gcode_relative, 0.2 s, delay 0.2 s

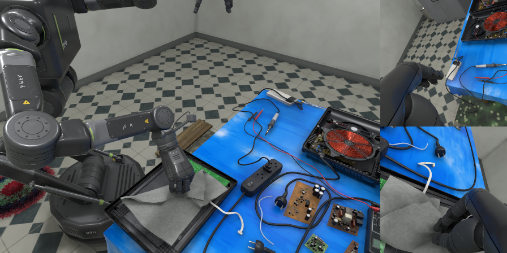R 456 -448 56, 1 -2 -100, 45 -89 2, 1, tips 15 35 126, 21 51 126, 4 52 126, -13 47 122, -28 49 110. L 600 -3 447, -1 0 -100, -100 0 1, 96, tips 15 12 123, 21 -106 124, 4 -106 125, -13 -107 122, -28 -104 102. Camera 428 -914 667, 8 77 -63, 99 -10 0

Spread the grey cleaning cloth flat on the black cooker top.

T1 G91 G1 X-2.1 Y-0.6 Z-7.1 A0.0 B0.0 C0.0 S0.0
